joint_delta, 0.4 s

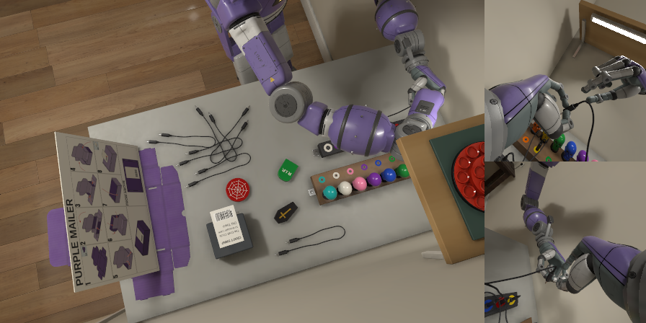R joints 91 9 -49 55 110 -80 -93, 561 90 276, 14 54 -83, -53 75 40, 13, tips 15 27 124, 15 66 125, 7 43 74, -10 40 66. L joints 30 32 -19 109 24 -15 76, 565 112 216, 50 -83 -25, -85 -42 -31, 0, tips 20 -35 107, 24 -54 108, 7 -45 63, -10 -43 56. Torso joints 468. Base. Camera 560 -536 1181, -18 14 -97, 59 81 1

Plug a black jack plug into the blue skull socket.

R495528467566490558538501t499500500i500501500m500500500r500500500 L500500501501500499500500t501490494i497509494m500500501r500500500
